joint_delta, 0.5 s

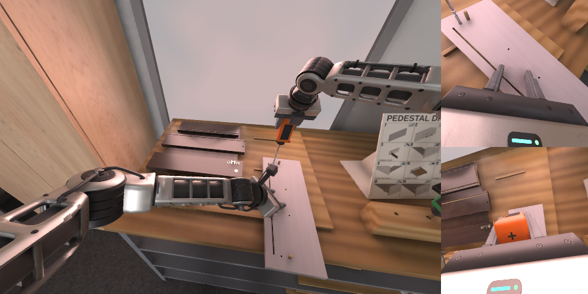R joints 98 49 -102 92 74 -71 61, 566 -270 227, 42 -9 -90, -23 -97 -1, 42. L joints 63 -2 -103 75 -137 28 -151, 407 -222 47, 26 -70 -67, -95 -32 -3, 44. Torso joints 481. Base. Camera 119 -6 542, 75 -8 -66, -10 -99 0

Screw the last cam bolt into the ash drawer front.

R478492490477503507503490 L504488479468554490477500 T498 B500500500
